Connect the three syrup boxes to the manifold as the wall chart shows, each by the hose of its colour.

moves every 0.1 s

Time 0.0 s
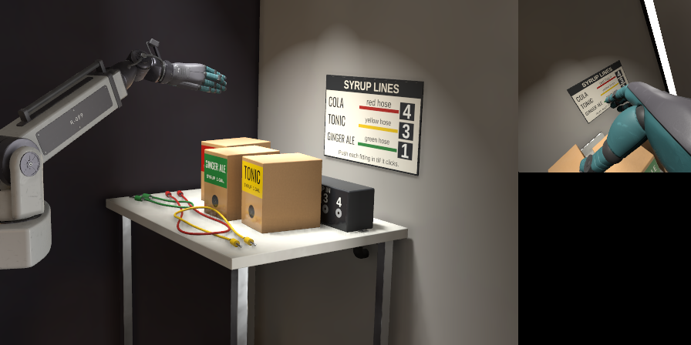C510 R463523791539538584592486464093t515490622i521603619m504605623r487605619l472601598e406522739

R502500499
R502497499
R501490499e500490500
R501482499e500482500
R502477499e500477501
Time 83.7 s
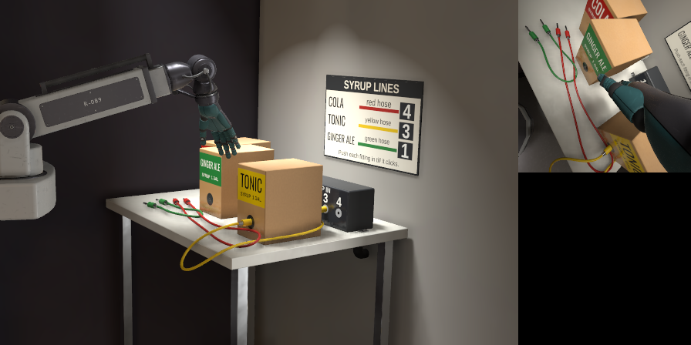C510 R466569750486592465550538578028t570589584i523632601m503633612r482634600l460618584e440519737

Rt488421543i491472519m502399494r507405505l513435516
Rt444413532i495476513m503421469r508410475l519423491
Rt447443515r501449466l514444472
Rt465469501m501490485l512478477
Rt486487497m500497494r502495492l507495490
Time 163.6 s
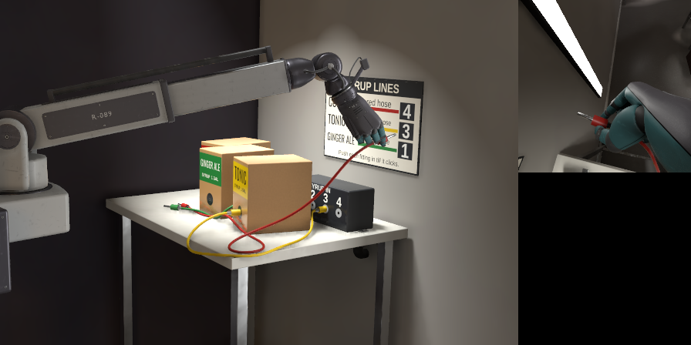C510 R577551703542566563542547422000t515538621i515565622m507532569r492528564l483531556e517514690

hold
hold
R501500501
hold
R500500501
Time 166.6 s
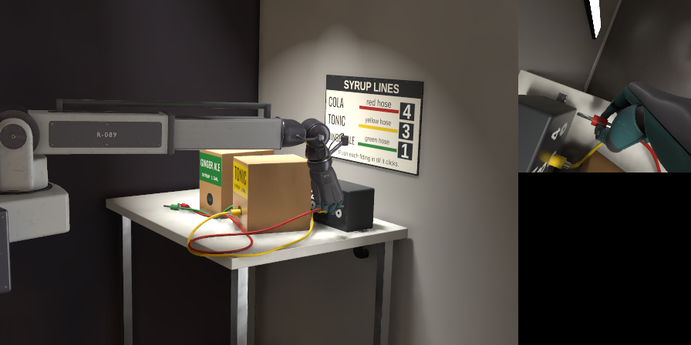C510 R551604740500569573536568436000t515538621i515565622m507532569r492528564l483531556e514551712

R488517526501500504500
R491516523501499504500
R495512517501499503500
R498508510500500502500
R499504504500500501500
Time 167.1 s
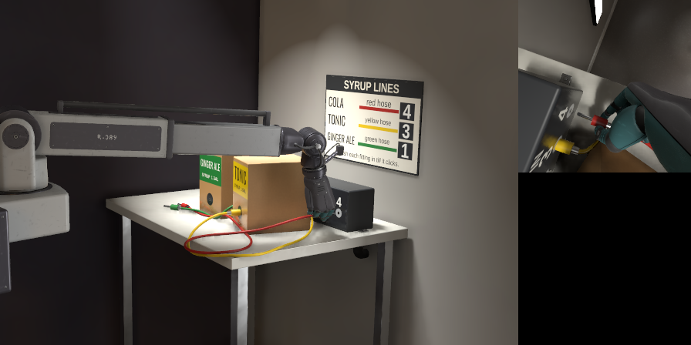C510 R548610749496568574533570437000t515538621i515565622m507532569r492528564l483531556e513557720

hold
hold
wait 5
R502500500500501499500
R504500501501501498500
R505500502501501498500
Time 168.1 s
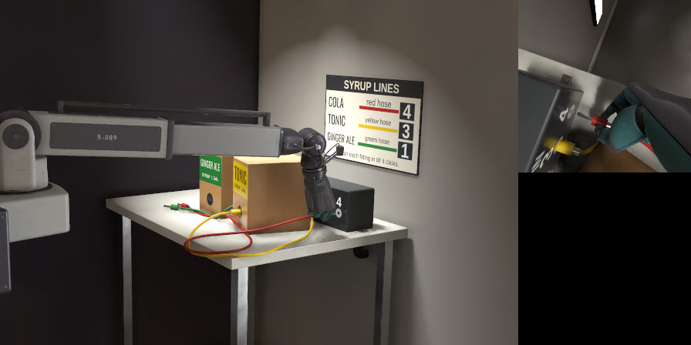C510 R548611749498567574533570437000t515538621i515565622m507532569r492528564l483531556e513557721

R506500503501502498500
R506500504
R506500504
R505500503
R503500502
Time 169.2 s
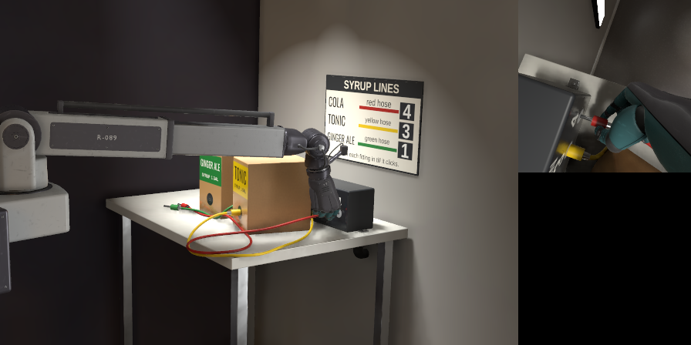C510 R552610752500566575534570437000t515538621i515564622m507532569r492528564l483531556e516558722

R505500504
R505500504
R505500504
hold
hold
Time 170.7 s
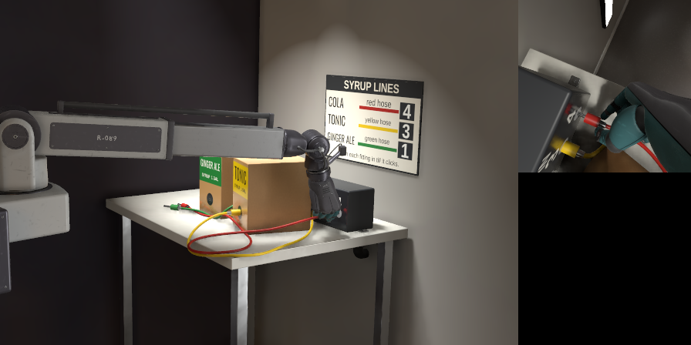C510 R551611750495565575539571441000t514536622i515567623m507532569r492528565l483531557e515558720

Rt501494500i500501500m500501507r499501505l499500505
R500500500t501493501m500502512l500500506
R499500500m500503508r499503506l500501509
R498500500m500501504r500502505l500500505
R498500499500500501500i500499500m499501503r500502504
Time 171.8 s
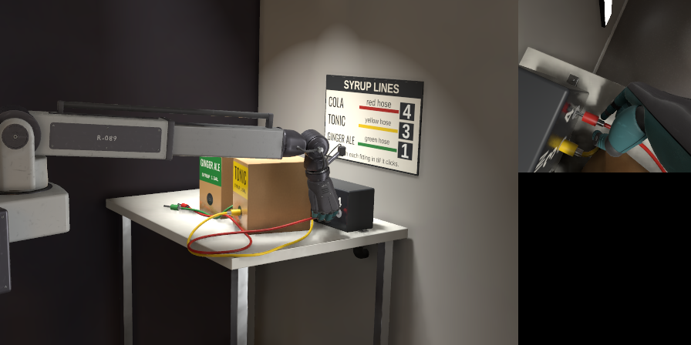C510 R550611750495565575539571441007t515530622i515567623m506536586r491532579l482532570e515558719

Rt500505500
Rt500505500
Rt500504500i500498500
Rt500504500i500498500
Rt500504500i500498500
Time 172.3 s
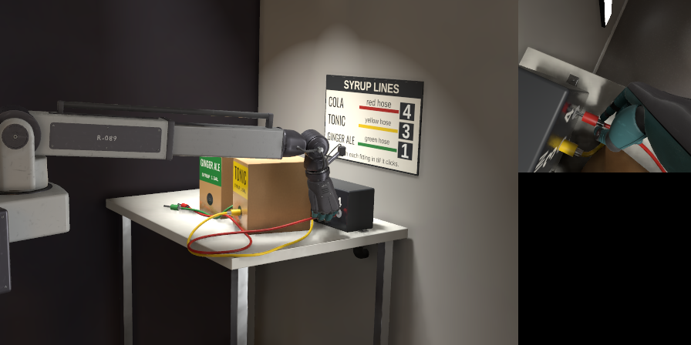C510 R550611750495565575539571441000t515537622i516564622m506536587r491532579l482532570e515558719

Rt500504500i501496499
Rt500504500i501495499
Rt500504500i500498500
Rt500505498i499502501
Rt501512494i501494499m500498496r500499496l501500498
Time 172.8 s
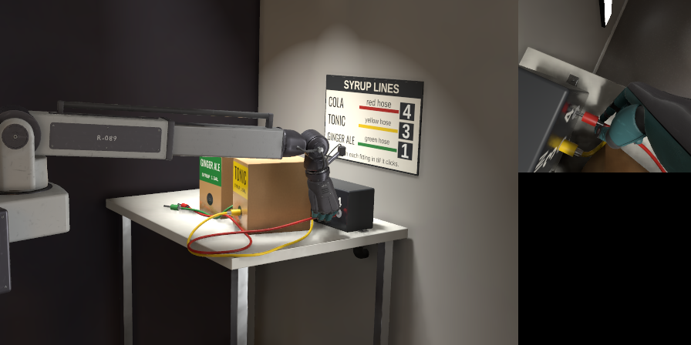C510 R550611750495565575539571441000t515540622i516563622m506537587r491532579l482532570e515558719

Rt502519490i503484495l501499496
Rt502518491i503482495m500498496r500499496l502499496
Rt502521491i503481494m500498496r500499496l502499496
R502499502499501500500m500498496r500499496l501500496
R503499504499501501500m500498496r500499496l501499496
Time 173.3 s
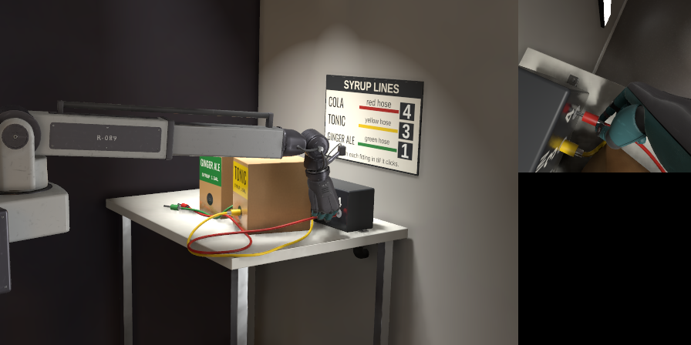C510 R550610750495566575538571440000t516542621i517562622m506536584r492530573l483531563e515558720

R505499505499501502500m500498496r500499496l501499496
R507499506499502501500m500498496r500499496l501500496
R508500506m501498496r500499496
R507500506500501500500m501498496r500499496
Rm501499496r500500496l500500498
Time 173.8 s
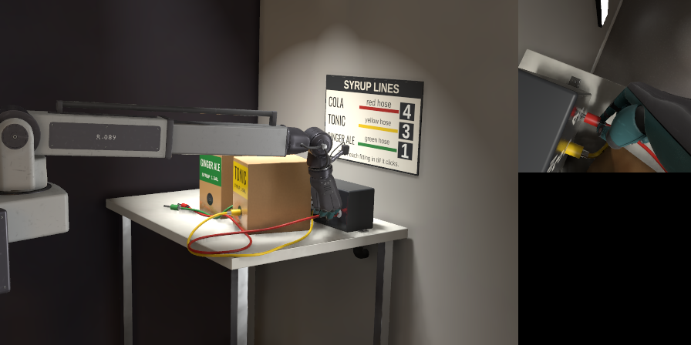C510 R552610752495567574535570438000t513542621i516562622m506536582r492529568l484531558e518557722

R505501505
Rm500499496r500500496
hold
hold
R504500504
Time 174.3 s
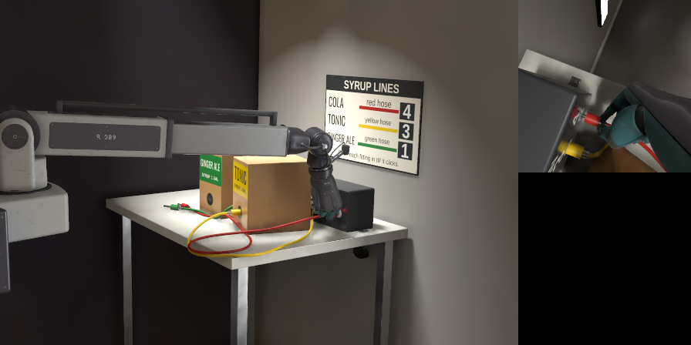C510 R552610752496567574535570438000t513543621i516562622m506537581r492528565l483530556e518557723

R504499504m501499496
R502499504
R501500504
R502502503m500499496
R502503503
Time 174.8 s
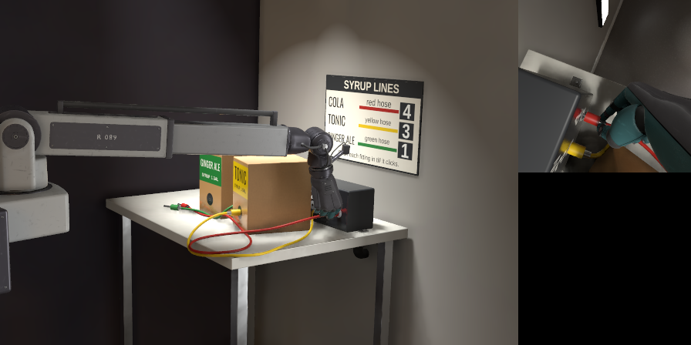C510 R552610752496567574535570438000t513544621i516563622m507536577r492528565l483530556e518557723

R503502502
R504501501m500499497
R503500502
R503499502
R502500503m500498498
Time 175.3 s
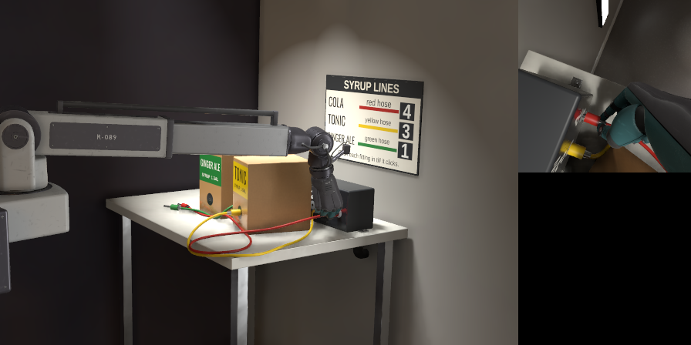C510 R553610752496567574535570438000t513544621i516563622m507535574r492528565l483530556e518557723

R502501503
hold
Rm500499498
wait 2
R505501504m500499498
R507501505
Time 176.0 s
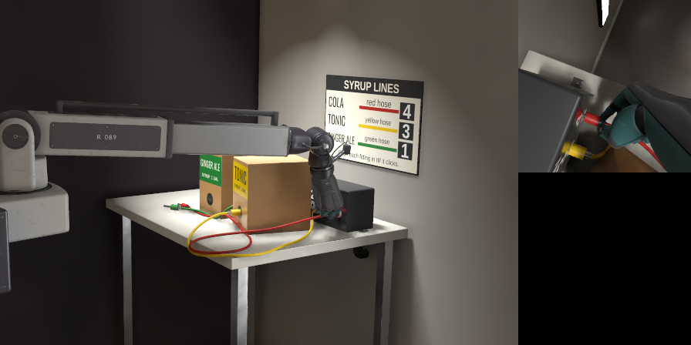C510 R553610752496567574535570438000t513544621i516563622m506534571r492528565l483530556e519557723

R507501506
hold
R503501503
R501501501501499499500
R499501498501498499500
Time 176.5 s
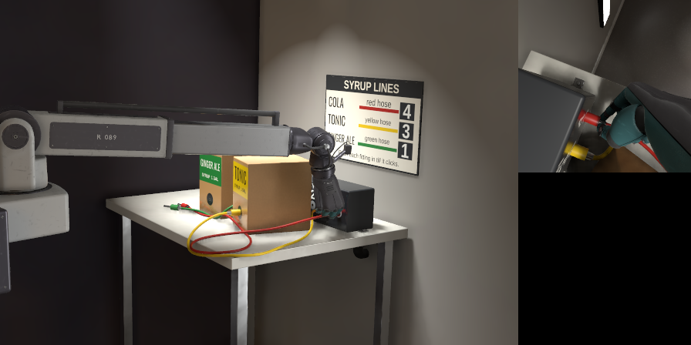C510 R554610753495567574536571439000t514544621i516563622m506533571r492528565l483530556e519557723

R497502497501498499500
hold
R498501498
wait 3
Rt501511494i501487496m500500502r500501502l500500502
Rt500496499i499498500m500501506r500499505l500501508
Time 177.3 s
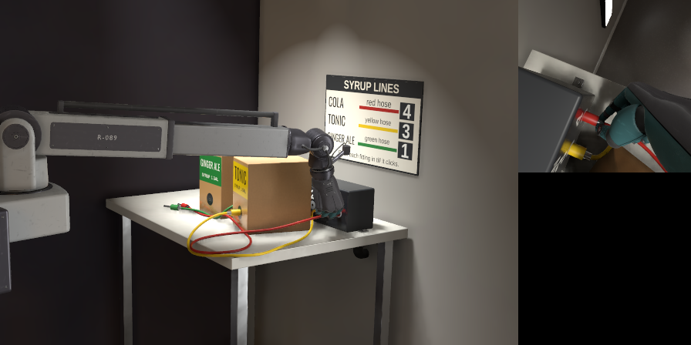C510 R553610752495566575538571440000t516543621i517562622m507533571r492528565l483530556e518558722

Rt499485500i498506500m500502510r499501508l499502510
Rt499485501i498507501m500502509r499501506l499502511
Rt500487501i499507501m500502508r500501504
Rt500495500i499503500m500502507r500501503
Rt500499500r500501502l500500503
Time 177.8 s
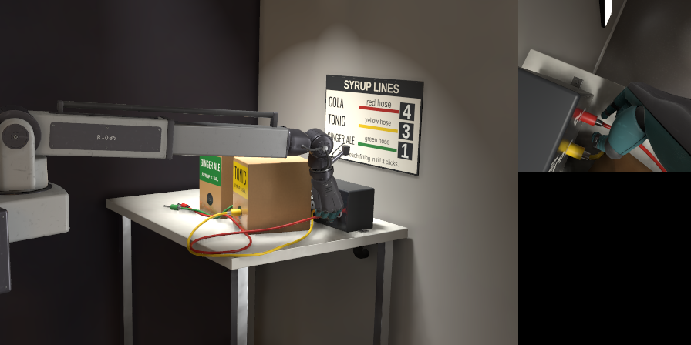C510 R553610752495566575537571440012t515526622i515569623m507536585r492530576l482532568e518558722

Ri500499500r500501502
R500500500
hold
R500498498
R501496496
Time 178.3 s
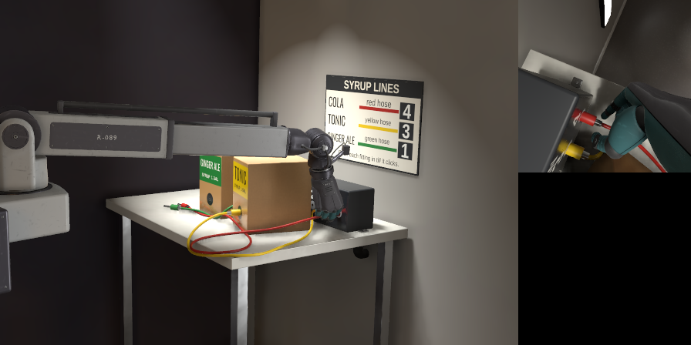C510 R553610751495566575537571440011t515526622i515568623m507537587r492531578l482532570e518558721

R500493493500499500500
R498490491500498500500
R490489488499496499500
R482489486499494499500
R474488484499492499500
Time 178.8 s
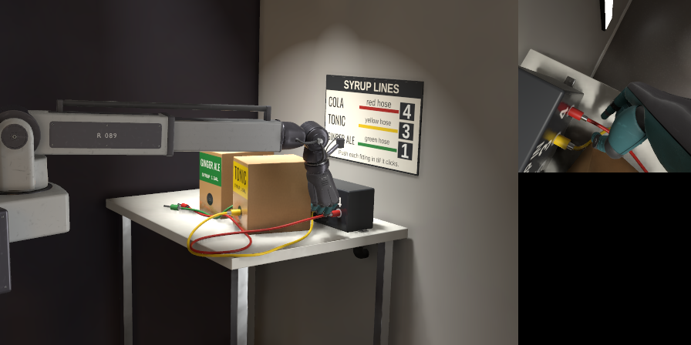C510 R547604745490567574543570442011t515526622i515568623m507537587r492531578l482532570e514553716

R469489483498490499500
R466490483498489500500
R466491485498489500500
R466491487499489499500
R465492487499488499500
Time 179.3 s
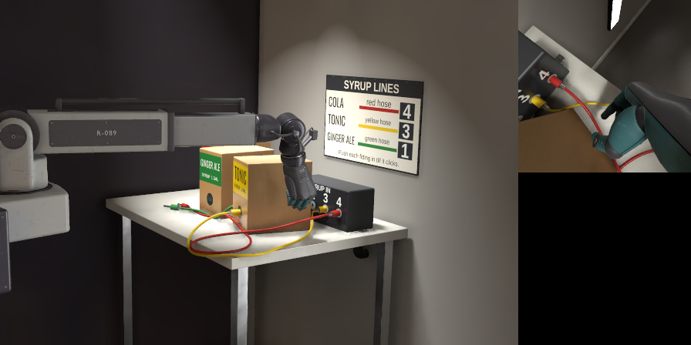C510 R527599736477570568555567450011t515526622i515568623m507537587r492531578l482532570e498548707

R465493488498488499500
R465493490498488499500
R464494492498487499500
R463494493498487499500
R463495497498487498500
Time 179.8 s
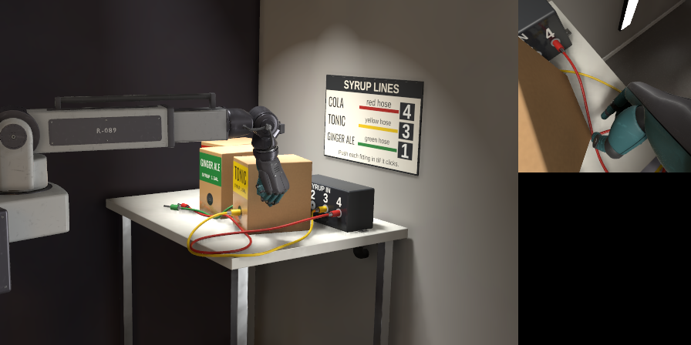C510 R506596730465573558568563462011t515526622i515568623m507537587r492531578l482532570e481544702

R463496501499486498500
R462496504499486498500
R462496507498486498500
R465497512498485498500
R467498517499484497500
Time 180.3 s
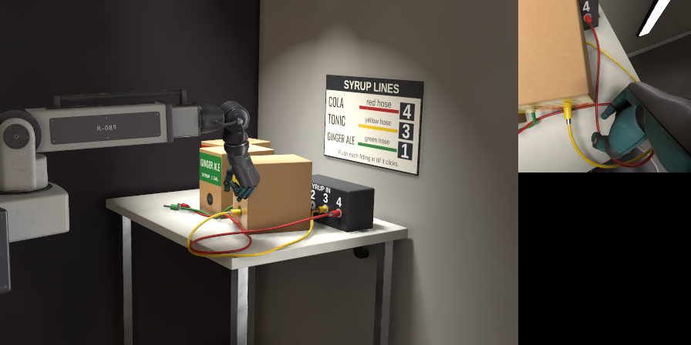C510 R485594734454577544579558481011t515526622i515568623m507537587r492531578l482532570e463542704

R468498522499484496500
R470498525499485496500
R473499528500485496500
R476500531500485496500
R479501534501485495500
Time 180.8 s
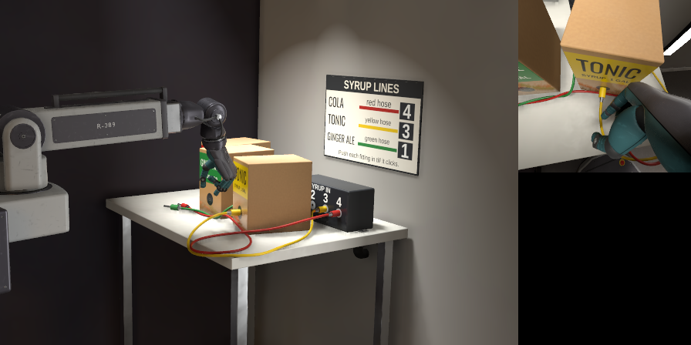C510 R469594749451582529586550505011t515526622i515568623m507537587r492531578l482532570e449542715

R481502535502485494500
R481503535502485493500
R482503536503486493500
R482504536504487493500
R482506536505487493500
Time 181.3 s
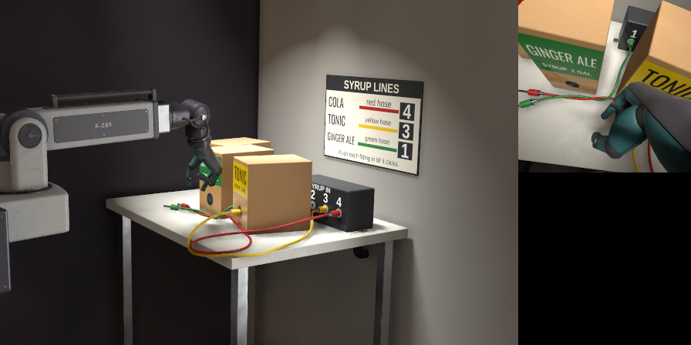C510 R460595766455587520588539528011t515526622i515568623m507537587r492531578l482532570e439543729

R482507535506487492500
R482508535507487492500
R482509534508487492500
R484511533508487493500
R484513532509487493500
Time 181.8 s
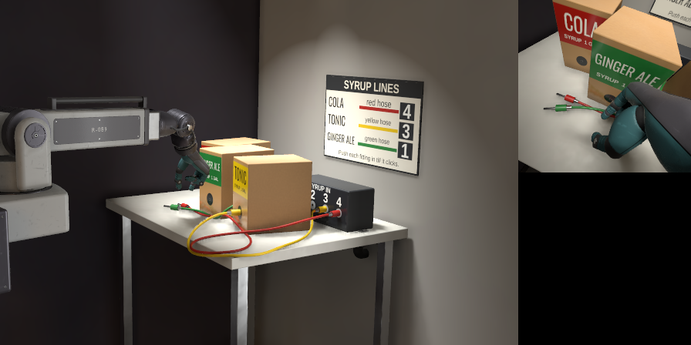C510 R449601788465591520580519557011t515526622i515568623m507537587r492531578l482532570e430550739

R485515532510487493500
R487517531510487494500
R489520531510487495500
R491520528510489496500
R493519524509490497500
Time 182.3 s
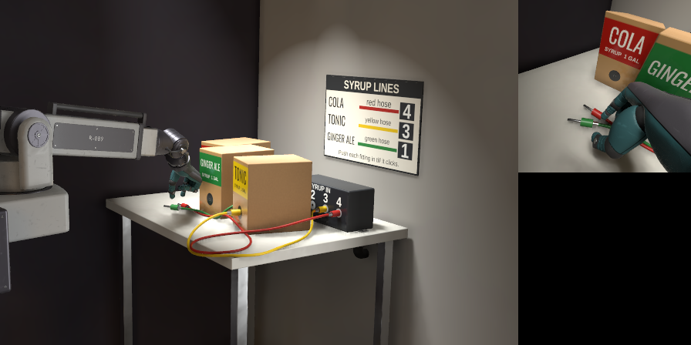C510 R441611805469591528565499576011t515526622i515568623m507537587r492531578l482532570e427562747

R496514517507493498500
R498509510505496499500
R500504504502498499500
hold
hold
hold
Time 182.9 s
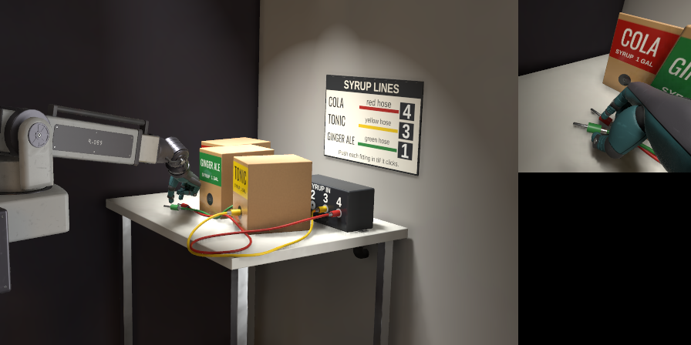C510 R440614809469590530560494580011t515526622i515568623m507537587r492531578l482532570e427568750

hold
R500503501
R499507503500499500500
R499510503499498500500
R499512503
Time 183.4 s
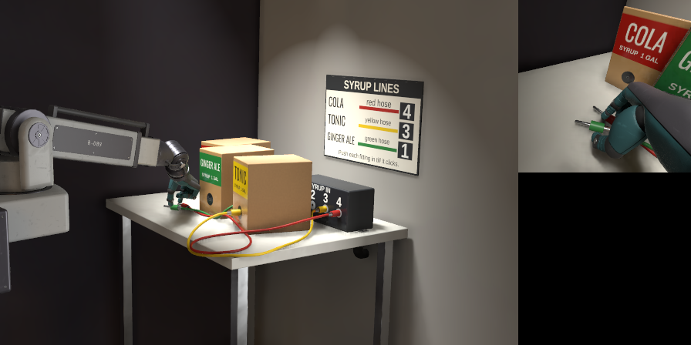C510 R439617810468590529559495581011t515526622i515568623m507537587r492531578l482532570e427570751

R499513502
R500512500
R501508500
R501505500
hold
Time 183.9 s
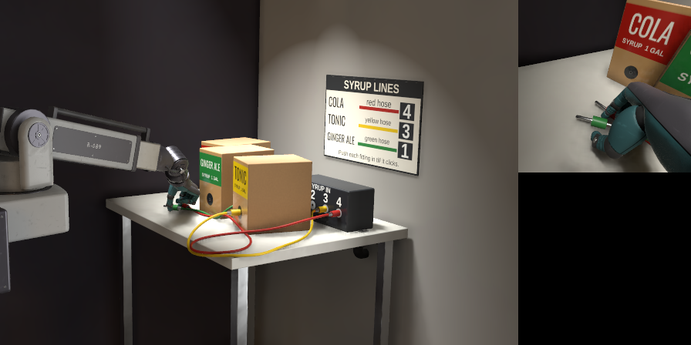C510 R439621810468590529559495581010t517527621i515568623m507537587r492531578l482532570e427574752

hold
Rt497499501
hold
hold
R500503501t496499501
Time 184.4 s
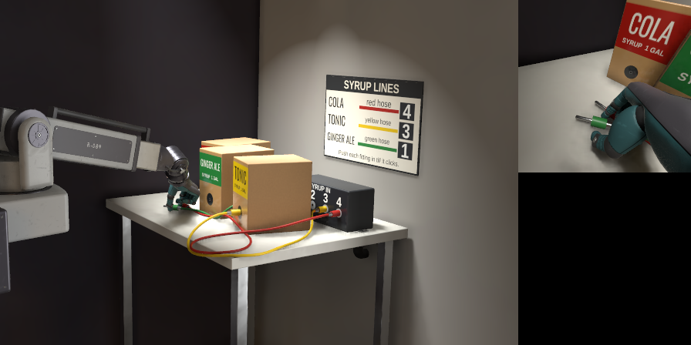C510 R439621810468590529559495581010t517527622i515568623m507537587r492531578l482532570e427574752

R500502501
hold
hold
Rt496499500
Rt497501500i500497500
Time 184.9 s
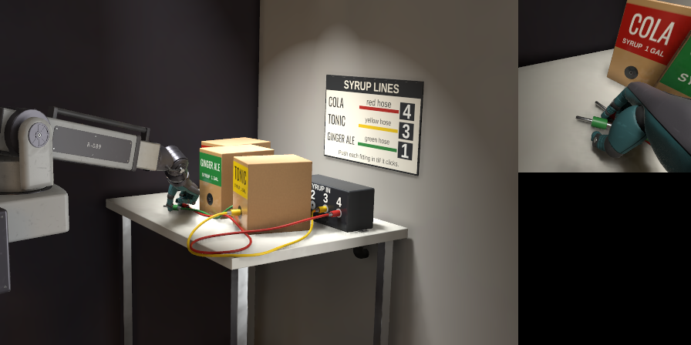C510 R439621810468590529559495581010t516527622i515568623m507537587r492531578l482532570e427574752

Rt499505500i501494499
Ri501494499
Rt499505500i500497500
Rt499505500i500501500
hold
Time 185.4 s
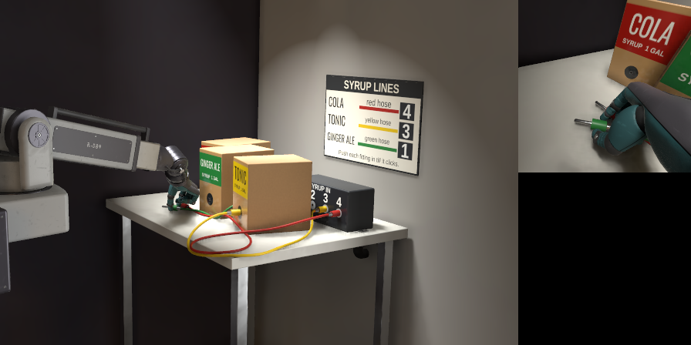C510 R439621810468590529559495581004t517531622i516563622m507537587r492531578l482532570e427574752

Rt498500500i500497500
Ri500499500
Rt499509497i501492498m500499499r500500499l501500499
Rt500517494i502485496m500498496r500499496l501500497
Rt501524490i504478493l502499496
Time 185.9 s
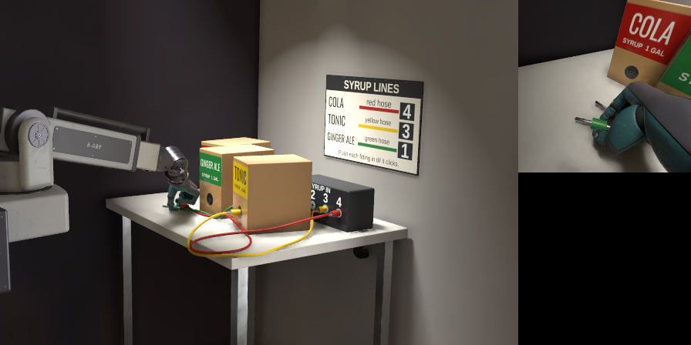C510 R439621810468590529559495581000t517534622i516562622m507535585r492530576l482532568e427574752

R501499501t501522491m500498496r500499496l502499496
R501496501m500498496r500499496l502500496
R501491500t501518493i501482495m500498496r500499496l501499496
R501486499t500511496i499489497m500499496r500499496l501499496
R501485500t501509497i500492498m500499496r500499496l501499496
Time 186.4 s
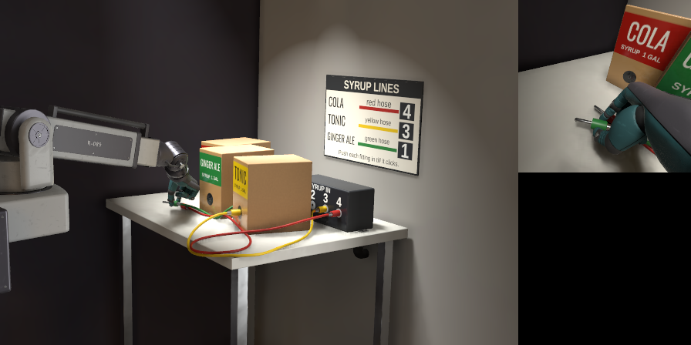C510 R439617810469590529559495581000t516534622i516561622m507533578r492529570l484530561e427571752

R501486500i501493498m500499496r500499496
R501489500m500499496r500499496l500500498
R501493500m500499496r500500496
R501497500
Rm500500497r499500497l500501499
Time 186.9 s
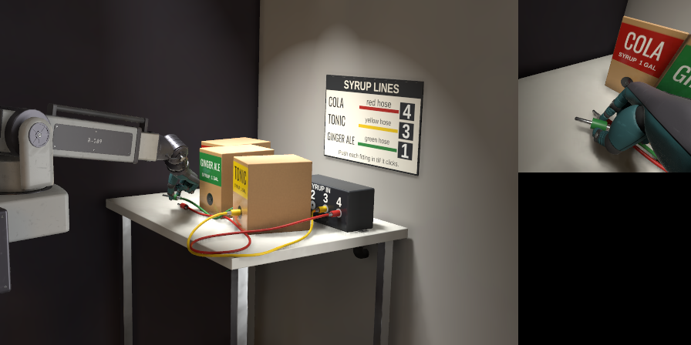C510 R439613810468590529559495581000t516533622i516561622m507531573r492528566l483530558e427567752

hold
hold
R501498499500502500500t501511496m500501498r500501498
R500495499500505500500
R499491498500509500500
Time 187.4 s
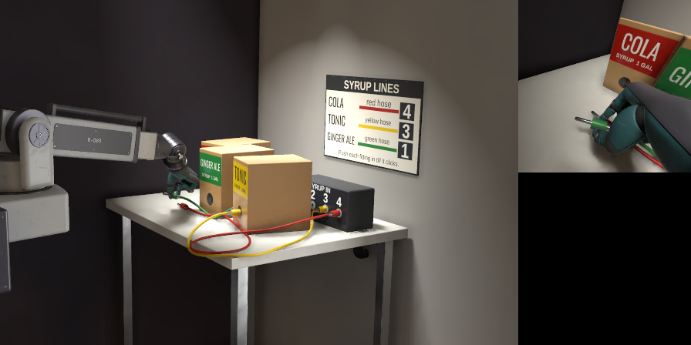C510 R439611810470590531563495577000t517533622i516561622m507533570r492529565l483531557e425566751

R499488497499512499500
R500487496499515500500
R500487496499517500500t502512496i501491498r500500498
R501488497499518499500t502514495i501489497
R502490497499518499500t502516494i502487497
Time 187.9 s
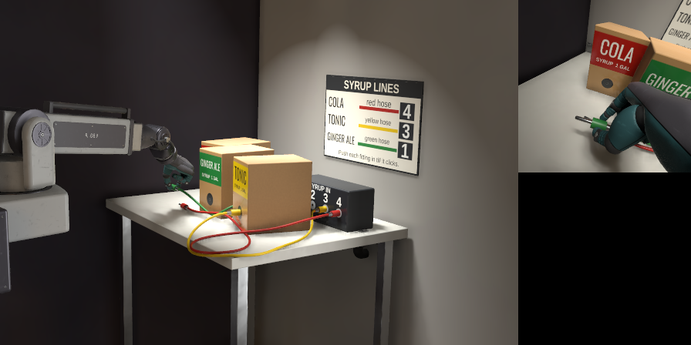C510 R439604808481591537584495555000t517534622i516562622m507533570r492529564l483531557e415560750

R503492496499518500500t502518493i503484496
R503493496499518500500t502519492i503481494
R503495496499518500500t502521490i503480493
R504496495499518499500
R504497494499518499500t502521491
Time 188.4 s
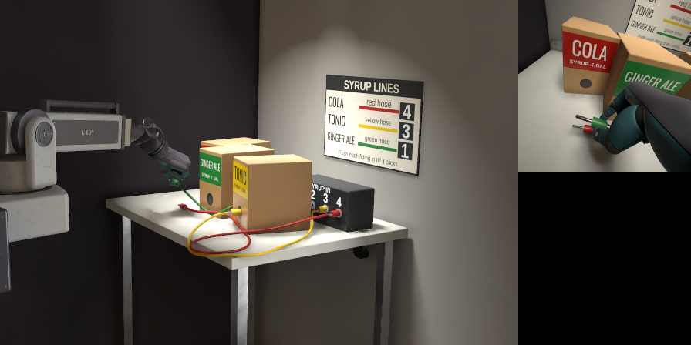C510 R440601806495591540597495524000t517535621i516562622m507533570r492529564l483531557e407556753

R504497493499518500500
R504498493499518500500
R504499492499518499500
R504499492500518499500
R504499492500518499500
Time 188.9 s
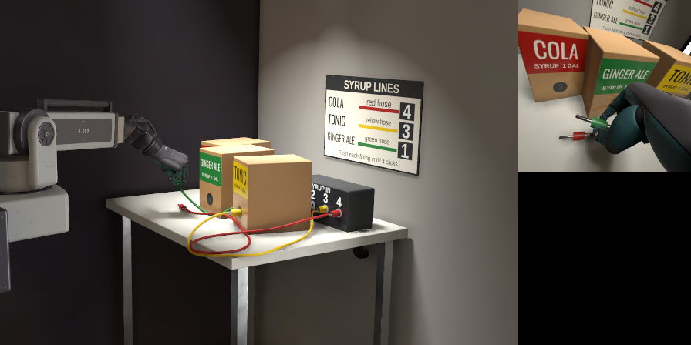C510 R443599802509591540599494489000t517535621i516562622m507533570r492529564l483531557e401555758

R505500491499518499500
R504501491499518500500
R504502491499518500500
R505502491499518499500
R505503492499518499500
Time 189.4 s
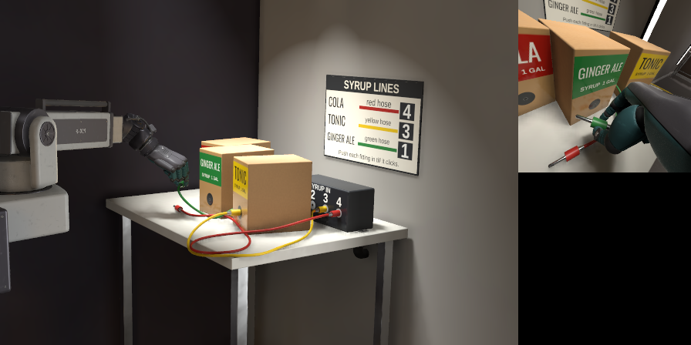C510 R445600797524591534590493456000t517535621i516562622m507533570r492529564l483531557e399556764

R505504492499518499500
R506505492499518499500
R507506493499518500500
R507507493499518500500t501518493i503481494l501500500
R508508494499517499500t501520491i503479493
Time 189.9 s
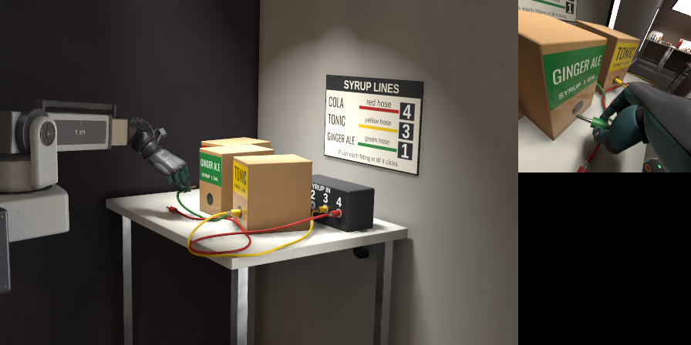C510 R448603792535591523570491429000t517535621i516562622m507533570r492529564l483531556e400559773

R509511495499518499500t501513495i502486496
R510513495499518500500t501511496i502488497
R510513496499516500500t500509497i501490498
R509513498499514500500t500508497i501491498
R507509499500510500500
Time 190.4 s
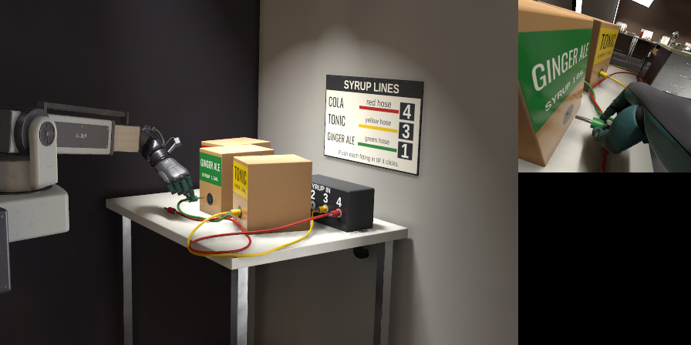C510 R453610790541590511545490411000t517534622i516562622m507533570r492529564l483531556e407565784

R505505499500506500500t500509497i501492498
R503503499499503500500
hold
R501500499
hold
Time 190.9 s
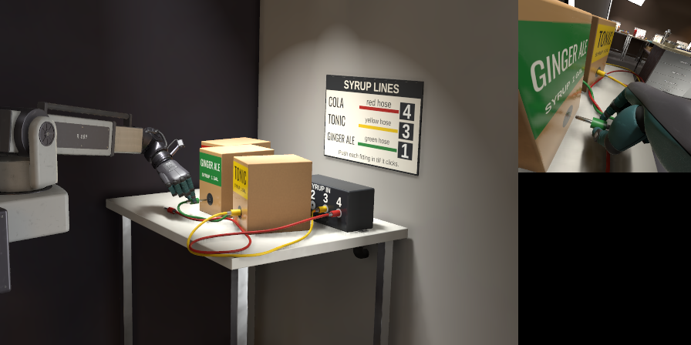C510 R453611790542590508542489410000t517534622i516562622m507533570r492529564l483531556e409567786

hold
R501500500
R502500500501499500500
R503500501501497499500
R505500502501496499500
R506501502501495499500
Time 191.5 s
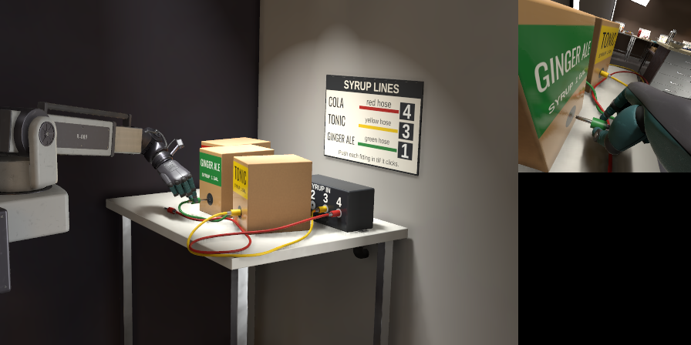C510 R454611790543590511545490411000t517534622i516562622m507533570r492529564l483531556e409567784

R507501503501495499500
R507500503
R506500503
R504500502
R503500501
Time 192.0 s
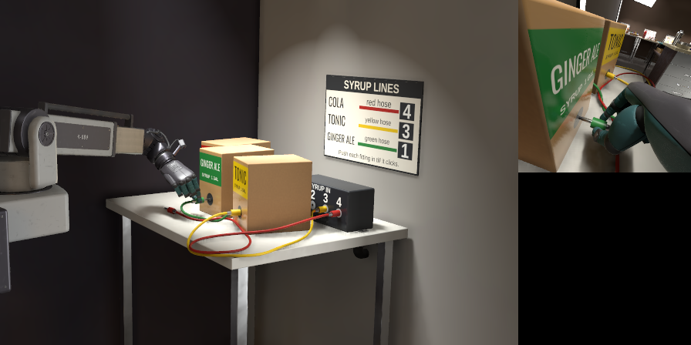C510 R457611792543589514548490413000t518534622i516562622m507533570r492529564l483531556e410567784

hold
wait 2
R502500500t499511496i501490497
R503500500t500512496i502489497
R505500502
R506500503
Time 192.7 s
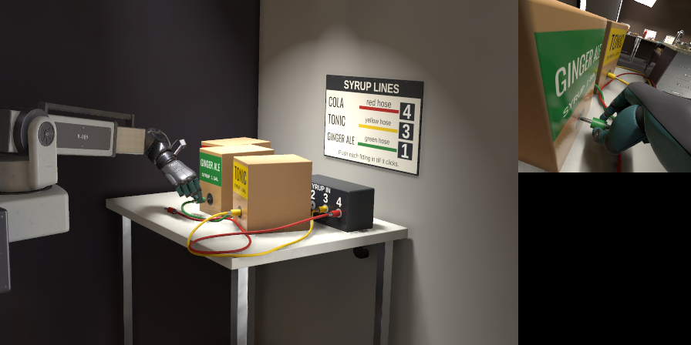C510 R458611792543589514548490413000t517534622i516562622m507533570r492529564l483531556e411567785

R506500503t500512496
R505501502t502515495i502486497
R504501502t503517493i502483495
Rt504519492i503480493
Rt505521491i504477492
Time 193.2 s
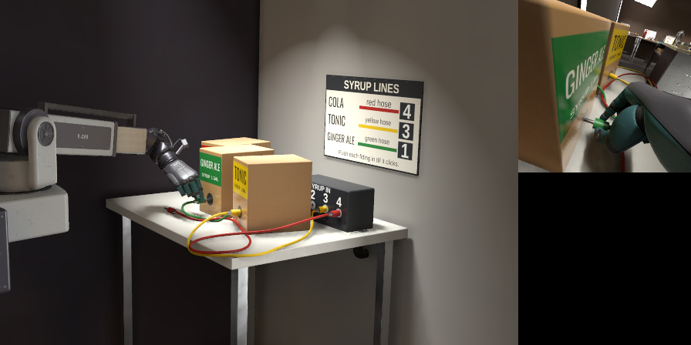C510 R459611793543589513548490413000t514535621i516562622m507533570r492529564l483531556e412567786

Rt506524489i505475491
Rt506525488i505474490
hold
R504500501
R504499501
R503499502
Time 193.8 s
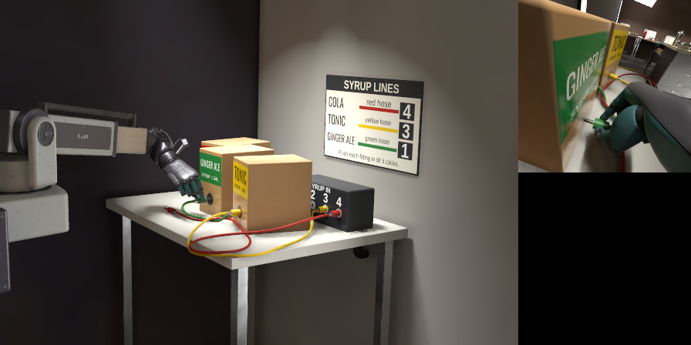C510 R459610793543589514548490413000t514535621i516561622m507533570r492529564l483531556e412567786

hold
R503500501t507525488
hold
hold
R503501501
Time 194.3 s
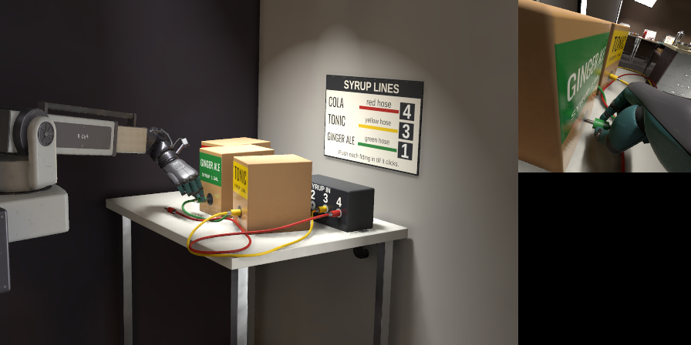C510 R459610794543589513548490413000t515535621i516561622m507533570r492529564l483531556e412567786

R503502501
R504503500
R504503499
R503502499
R503503499
